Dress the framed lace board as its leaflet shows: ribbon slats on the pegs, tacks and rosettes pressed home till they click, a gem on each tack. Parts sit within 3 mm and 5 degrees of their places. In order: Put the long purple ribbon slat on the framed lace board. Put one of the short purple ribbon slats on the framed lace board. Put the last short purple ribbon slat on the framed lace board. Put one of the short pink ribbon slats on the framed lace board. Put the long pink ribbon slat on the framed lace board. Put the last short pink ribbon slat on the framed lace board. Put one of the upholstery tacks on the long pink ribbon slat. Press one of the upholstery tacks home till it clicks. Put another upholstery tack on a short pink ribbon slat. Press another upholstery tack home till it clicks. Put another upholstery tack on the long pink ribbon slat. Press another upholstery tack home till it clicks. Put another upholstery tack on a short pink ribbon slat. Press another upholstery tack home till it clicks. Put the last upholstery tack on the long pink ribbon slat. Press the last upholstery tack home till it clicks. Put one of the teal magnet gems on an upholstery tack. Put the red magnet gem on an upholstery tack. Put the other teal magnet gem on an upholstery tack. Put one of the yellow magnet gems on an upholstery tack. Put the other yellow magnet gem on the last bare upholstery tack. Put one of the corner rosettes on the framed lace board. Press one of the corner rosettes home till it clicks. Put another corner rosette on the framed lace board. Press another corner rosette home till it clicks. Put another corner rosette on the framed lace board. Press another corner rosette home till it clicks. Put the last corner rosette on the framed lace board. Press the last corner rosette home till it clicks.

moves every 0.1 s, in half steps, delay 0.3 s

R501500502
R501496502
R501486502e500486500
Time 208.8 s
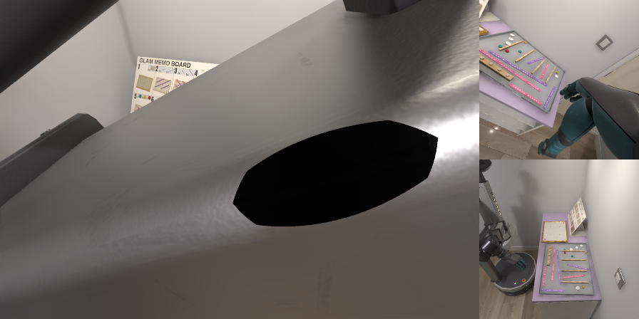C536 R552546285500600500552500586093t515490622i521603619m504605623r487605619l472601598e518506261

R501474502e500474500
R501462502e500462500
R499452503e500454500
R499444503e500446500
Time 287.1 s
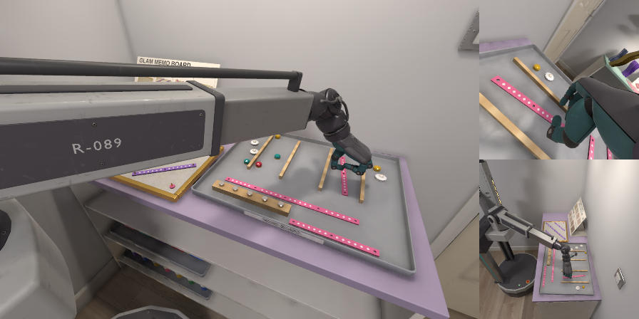C536 R578606374500600500595500468008t517529604i518567605m507536586r492532578l482532570e532549365

hold
hold
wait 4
R500512500
R502524499
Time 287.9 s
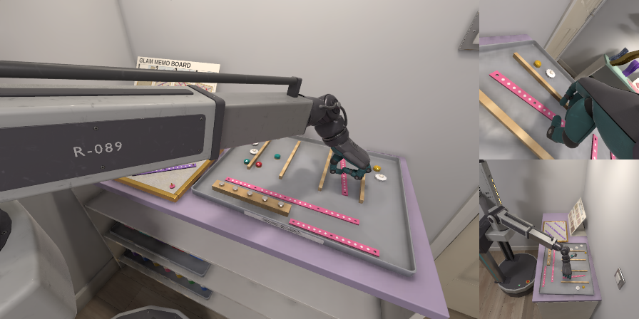C536 R578608374500600500595500468008t517529604i518567605m507536586r492532578l482532570e532552364

R503530501
R503528501
R500524500499502498500
R500516500
R501512502500500500500
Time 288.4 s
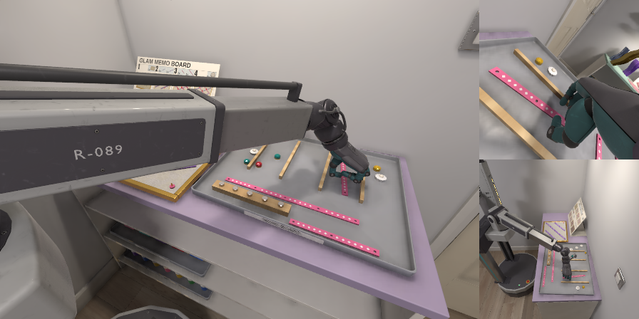C536 R578612373500600500595500468008t517529604i518567605m507536586r492532578l482532570e532555364

R501508502
hold
hold
Rt500504500i500497500
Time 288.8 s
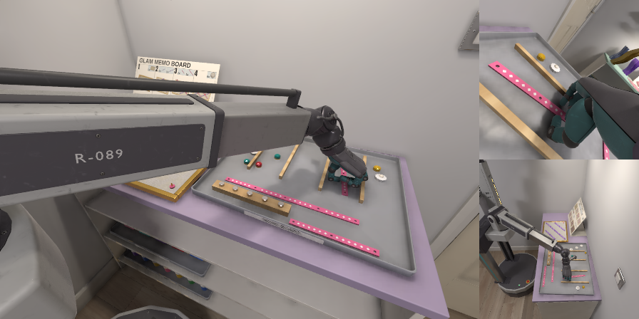C536 R579616374500600500595500467008t517529604i518567605m507536586r492532578l482532570e532559365

Rt500505500i500496500
hold
Ri501495500
Ri501495499
Rt500501500i501495499
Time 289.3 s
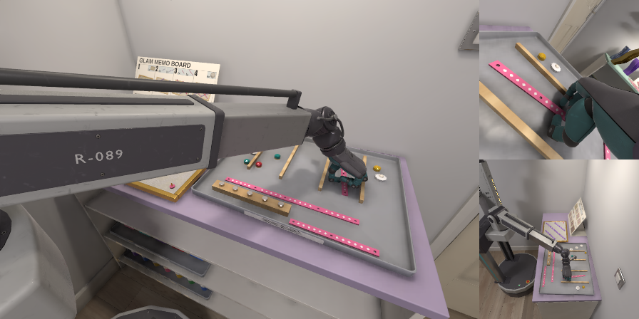C536 R579616373500600500595500468004t517531604i518566605m507536586r492532578l482532570e532559364

R500502500t500502500i500495499
Ri499500500
Rt500501499i500498499r500499499
Rt500502498i500497498m500499496r500499496l501499497
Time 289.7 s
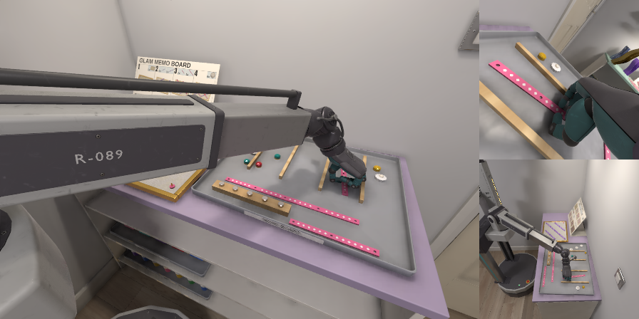C536 R579616373500600500595500468000t517534604i519561604m507536586r492532578l482532570e532559365

Rt500502498i501496498m500498496l501499496
Rt500503498m500498496r500499496
Rm500498496r500499496l501499496
Rm500499496r500499496l501499496
Rm500499496r500499496l501500497
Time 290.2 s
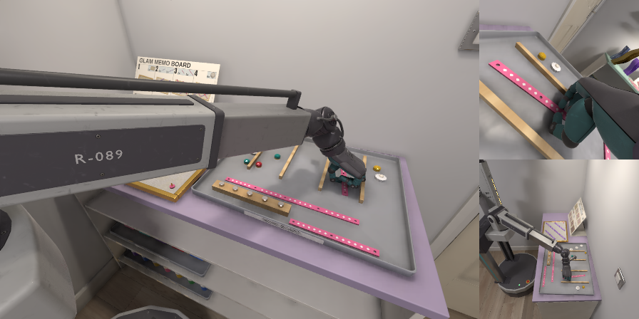C536 R578616373500600500595500468000t518534604i519559603m507535583r492531575l482531567e532559364

R503500501m500500497r500499496l501500498
R503496501
R501494497m500500498r500500497
R500494489
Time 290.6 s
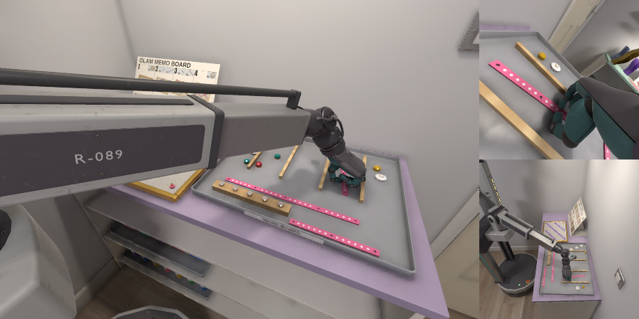C536 R578616373500600500595500468000t518535604i519559604m507533578r492530571l483531563e532559364

R500498483
R501498478
R500500483
R502504493
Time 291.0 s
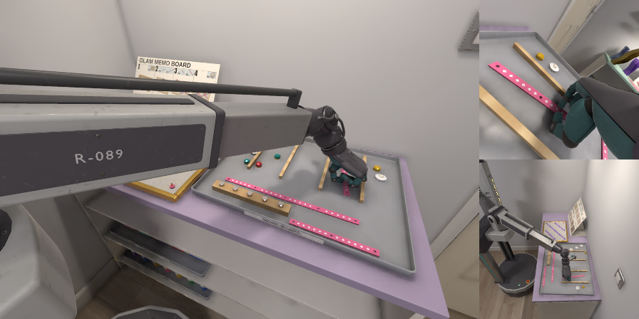C536 R579615372500600500595500468000t518535604i519560604m507533576r492529569l483531561e532558364

hold
hold
hold
Rt500501499
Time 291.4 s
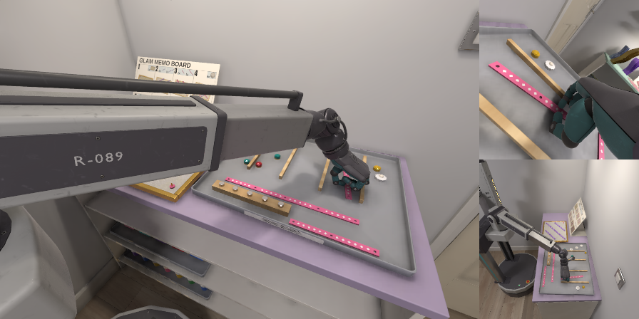C536 R579615369500600500595500468000t518535604i519560604m507533576r492529569l483531561e532558361

Ri500499500r500500499
Rt500499500i500501500r500500501
Rr499500500
Rt500498500i500501500r500500499
Rt500496500i499504500m500501503r500500502l500500502
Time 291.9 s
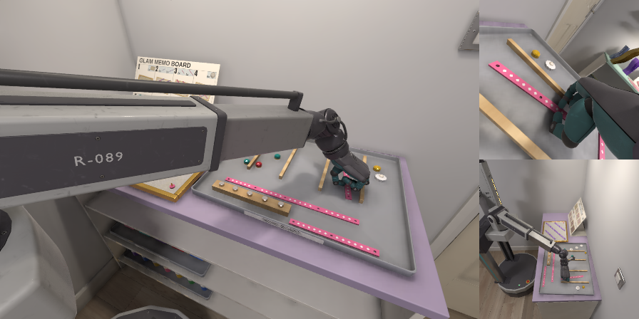C536 R579615369500600500595500468000t518535604i519560604m507533576r492529569l483531561e532558361

R500500500t500496501i499505501m500502507r500501503
Rt500497500m500501503r499500505l500500502
Rm500501503r499500504l500500502
Rm499501503r499501503l500500502
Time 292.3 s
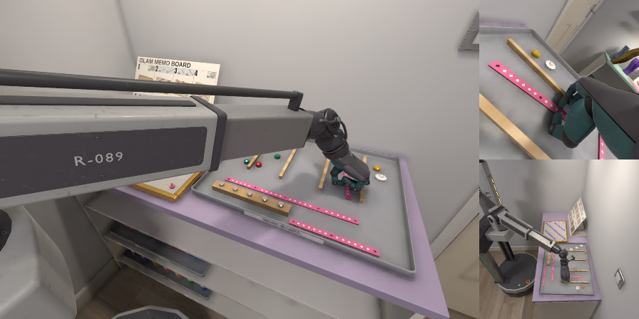C536 R579615369500600500595500468001t518532604i519562604m507534578r492529571l483530562e532558361

Rr500502504l499502507
Rm500501503
Rm500501503l499502504
Rl500501502
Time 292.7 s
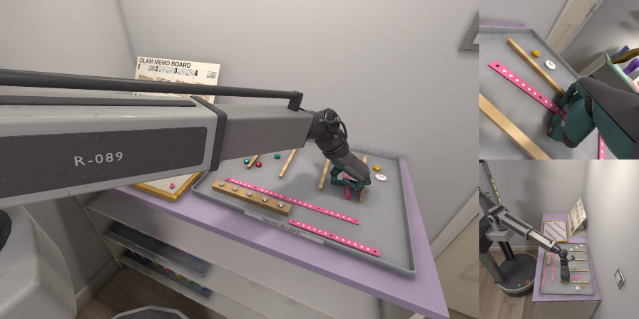C536 R579615369500600500595500468005t518530604i518565605m506535583r491530575l483530565e532558361

Rm500501502
R500498500t500498500i500501500
R500478500
R501456504
R507442521
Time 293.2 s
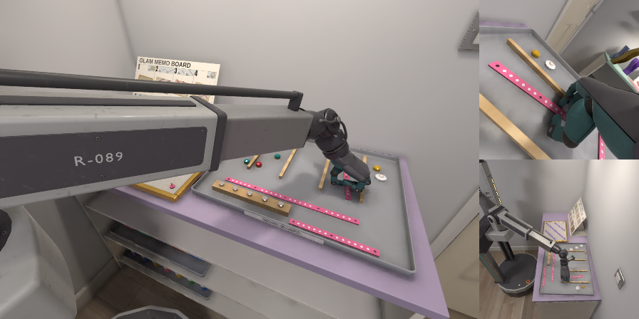C536 R579615369500600500595500468006t518530604i518566605m506536586r492532578l482532570e532558361

R514446540
R520468555500498500500
R520494556
R516516539
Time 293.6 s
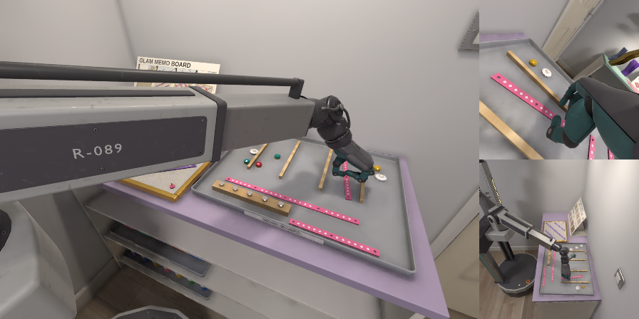C536 R580606372500600500595500468008t518528604i518567605m507536586r492532578l482532570e532552362

R507526519
R502522506
hold
hold
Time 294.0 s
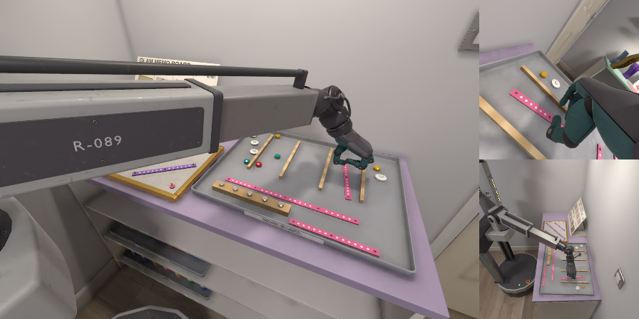C536 R583606381500600500595500468008t518528604i518567605m507536586r492532578l482532570e536550371

hold
hold
hold
hold
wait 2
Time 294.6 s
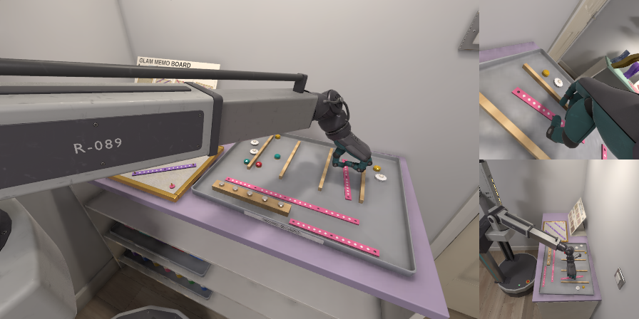C536 R583608381500600500595500468008t518528604i518567605m507536586r492532578l482532570e536552371

R500512500
R500524500
R503530501500498500500
R503528501
R502524499
R500518500
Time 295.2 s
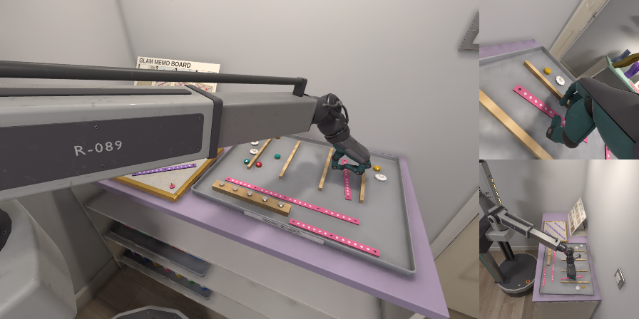C536 R583611381500600500595500469008t518528604i518567605m507536586r492532578l482532570e536554371

R500512500
R500508500
hold
Ri499501500
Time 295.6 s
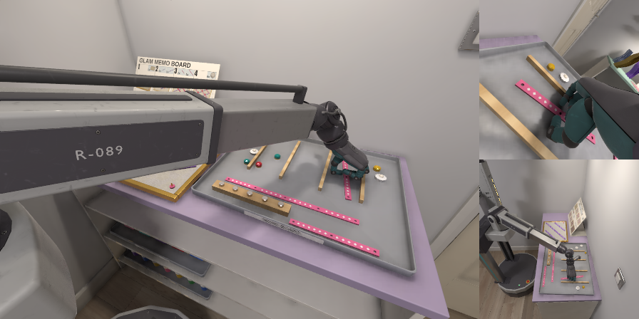C536 R583616381500600500595500469008t518528604i518567605m507536586r492532578l482532570e537559371

hold
Ri499501501
Rt500502500i500499501
Rt499505500i500496500
hold
Rt500504500i501496500
R499502503i500496500
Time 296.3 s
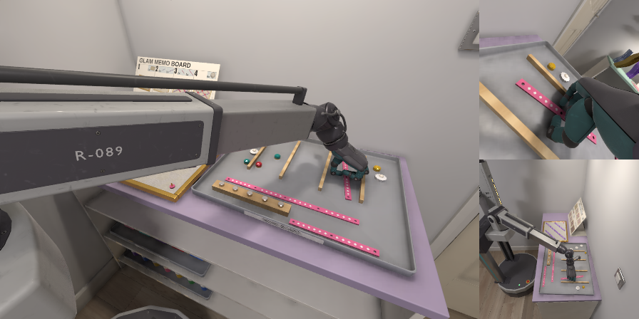C536 R583616381501600500595499469007t518529604i518566605m507536586r492532578l482532570e537559371

Ri500496500
Rt500502500i501495499
Rt500503500i501495499
Rt500501500i500499500
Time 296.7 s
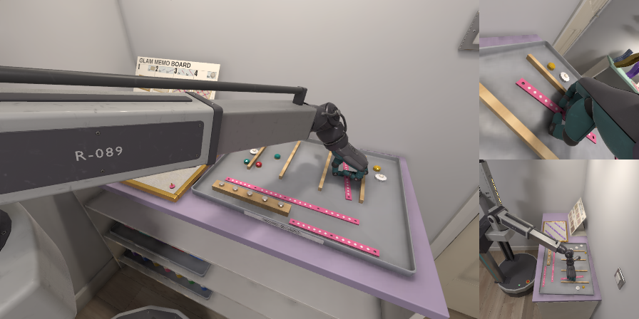C536 R583616381500600500595500469000t518534604i518562604m507536586r492532578l482532570e537559371

Rt500501498i500498498m500499498r500499498l501500499
Rt500502498i500497498m500498496r500499496l501499496
Ri501496498m500498496
Rt500503499m500498496r500499496l501499496
Rm500498496r500499496l501499496
Rm500499496r500499496
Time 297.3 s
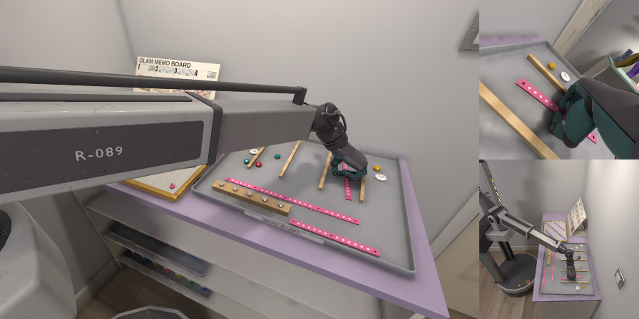C536 R583616381500600500595500469000t518534604i519560604m507536585r492531577l482532569e537559371

Rm500499496r500499496l501500497
R501498502m500499497r500499496
R503492501m500500497
R502486499
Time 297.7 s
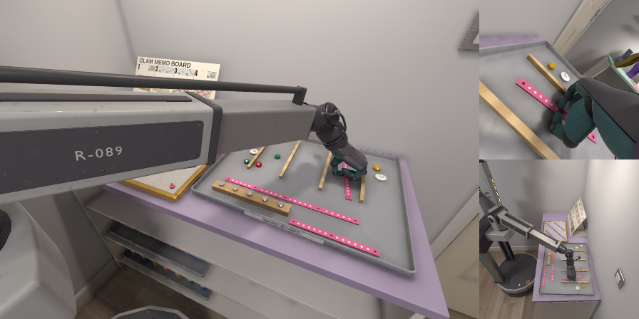C536 R583616381500600500595500469000t518535604i519559603m507533580r492530572l483531564e537559371

R500482500
R500478500r500500497
R500476500
R500474500
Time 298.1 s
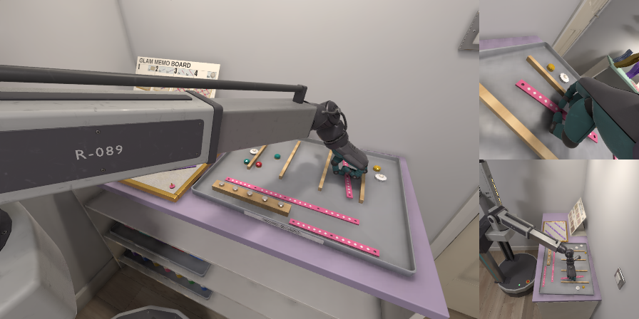C536 R583614381500600500595500469000t518535604i519559604m507533576r492529570l483531561e537558371

R501472502
R501472502
R500474500
R500484500
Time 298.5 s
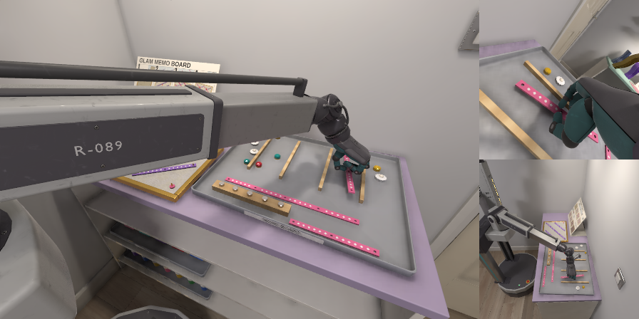C536 R583610381500600500595500469000t518535604i519559604m507533576r492529569l483531561e536554371

hold
hold
hold
hold
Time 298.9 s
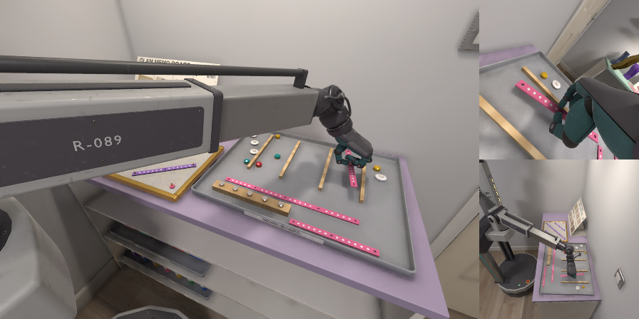C536 R583604381500600500595500469000t518535604i519559604m507533576r492529569l483531561e536549371

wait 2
R490484501500494500500
R480468503500486500500
R463474505500476500500
R450492507500468500500
R441500508500464500500
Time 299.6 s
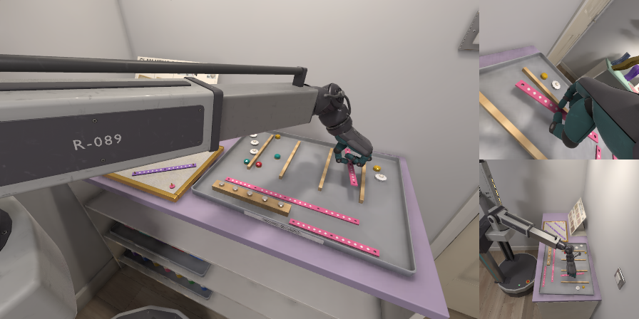C536 R582602381500600500596500472000t518535604i519559604m507533576r492529569l483531561e536548371

R441500508498462501500
R441500508498462501500
R441500508500462500500
R441500508500462500500
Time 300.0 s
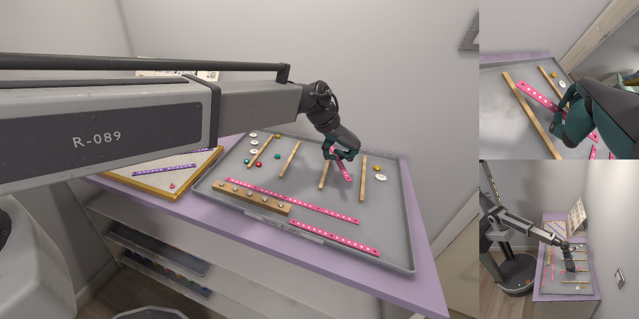C536 R571600383501600500600499495000t518535604i519559604m507533576r492529569l483531561e526545366

R441500508500462500500
R441500508501462502500
R443502508499462503500
R443502508499462503500
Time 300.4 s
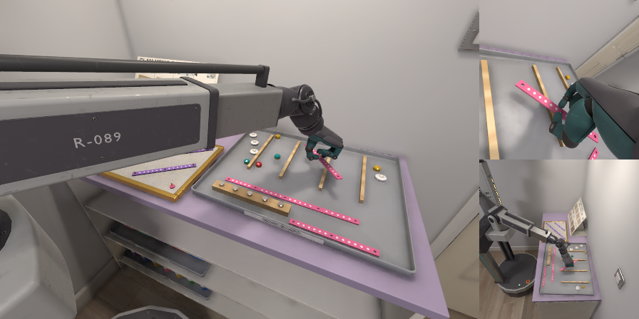C536 R559600384501600499597499522000t518535604i519559604m507533576r492529569l483531561e515545360

R441502508499460503500
R441500506500460500500
R441500508500462500500
R441502508499462503500
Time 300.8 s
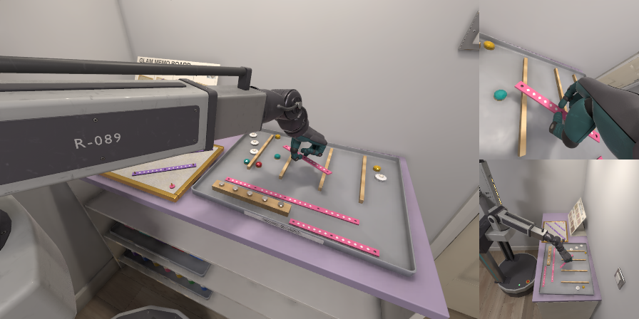C536 R546600386501600498588500548000t518535604i519559604m507533576r492529569l483531561e506545355

R442502510499462503500
R441500508499462503500
R441500508499462503500
R441500508499462503500
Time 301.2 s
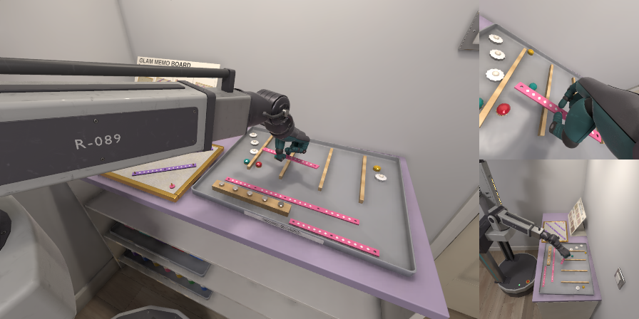C536 R534600387502600497571501571000t518535604i519559604m507533576r492529569l483531561e499544350

R443500508499462503500
R443500508499460503500
R442502510499460504500
R442502510499462503500
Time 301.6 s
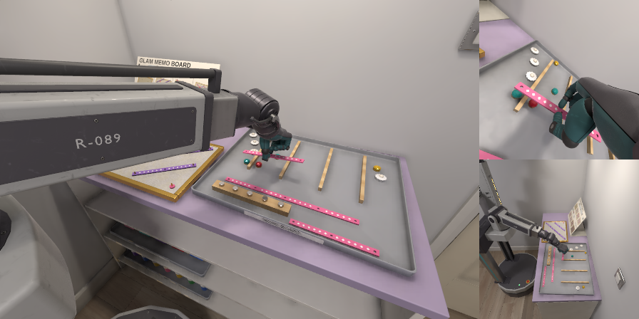C536 R521600388503600497549502587000t518535604i519559604m507533576r492529569l483531561e493544348

R441500508499462503500
R441500508497462503500
R441500508498462505500
R442502510499462504500
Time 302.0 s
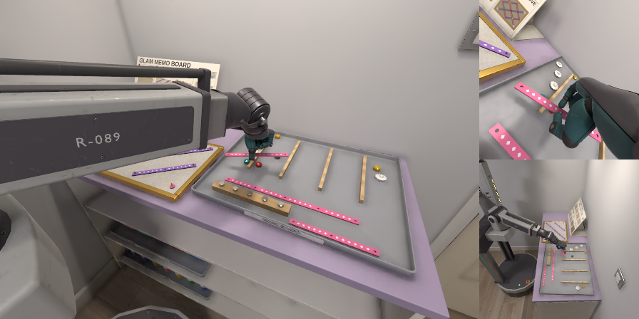C536 R509600390503600496523503597000t518535604i519559604m507533576r492529569l483531561e488543347

R441502508499460503500
R441500508499460503500
R441500508497462503500
R442500510497462503500
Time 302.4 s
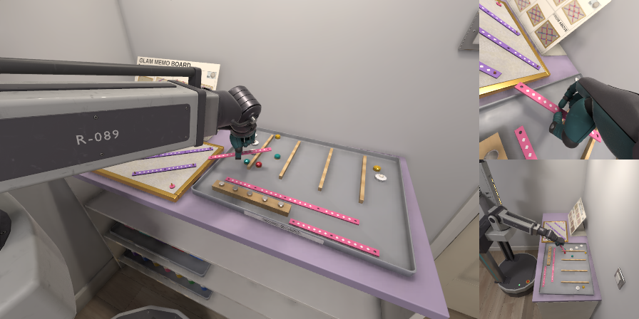C536 R497600391503600496496504600000t518535604i519559604m507533576r492529569l483531561e484543348

R442500510497462503500
R443500508497462503500
R443500508497462503500
R441502508498462505500
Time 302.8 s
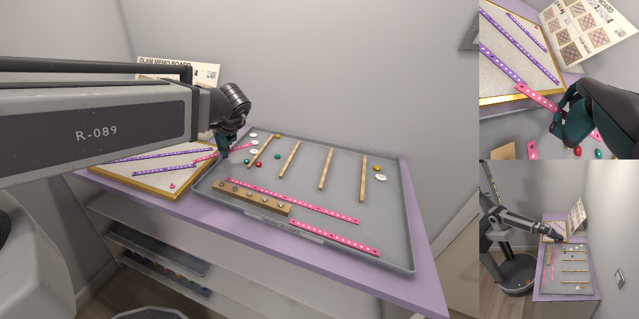C536 R484600393504600495468506595000t518535604i519559604m507533576r492529569l483531561e480543351

R442502510498462505500
R444500509497462503500
R441500508497462503500
R441500508497462503500
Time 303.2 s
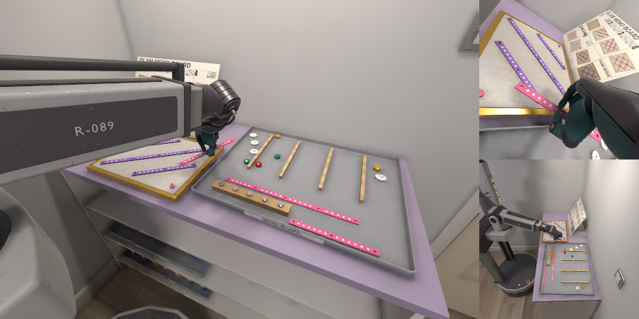C536 R472600394503600495444506582000t518535604i519559604m507533576r492529569l483531561e475543356

R443500508499462503500
R444500509499462503500
R443500508497462503500
R441500508497462503500
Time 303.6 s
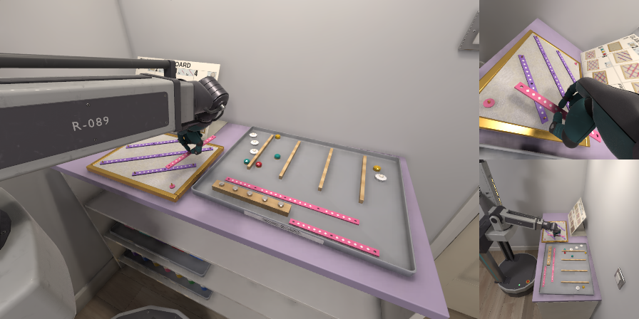C536 R459600396504600494423507563000t518535604i519559604m507533576r492529569l483531561e469543362

R443500508498462505500
R443500508498462505500
R444500509497462503500
R441500508497462503500
